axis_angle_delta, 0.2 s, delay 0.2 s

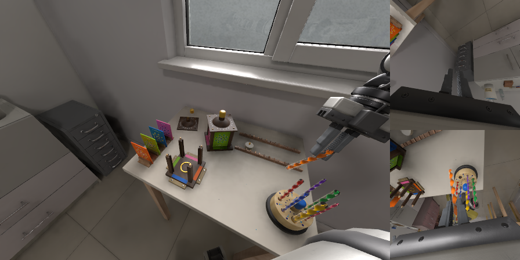R 232 -368 216, -18 44 -88, -70 -68 -20, 11. L 390 421 255, 57 1 -82, -2 100 0, 12. Base. Camera 120 -21 472, 71 -18 -68, -25 -97 0

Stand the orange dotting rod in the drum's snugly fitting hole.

right position: -1.9 1.9 -2.0; rotation: 0.18 0.87 -0.46 16.1; gripper: 0.0
left position: 0.0 0.0 0.0; rotation: -0.28 0.65 0.71 0.1
